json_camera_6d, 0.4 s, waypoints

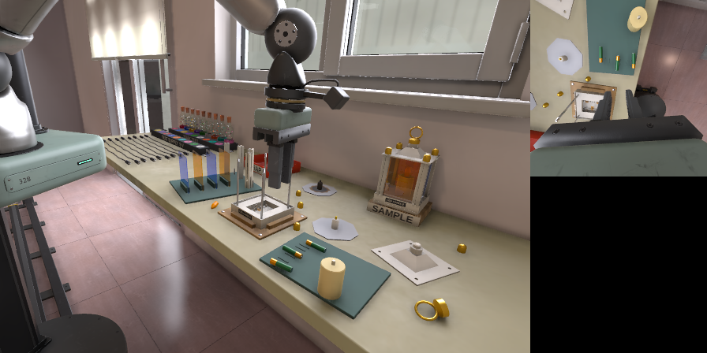R 26 3 496, -5 94 33, -55 25 -80, 25. Base. Camera 1052, 5 -94 -33
{"arm": {"position": [0.026, 0.003, 0.496], "rotation": [0.835, 0.225, -0.502, -0.548, 0.250, -0.798], "gripper": 0.025}, "base": [0.000, 0.000, 0.000]}

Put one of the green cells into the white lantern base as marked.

{"arm": {"position": [0.096, 0.070, 0.520], "rotation": [0.751, 0.251, -0.610, -0.658, 0.220, -0.720], "gripper": 0.025}, "base": [0.000, 0.000, 0.000]}
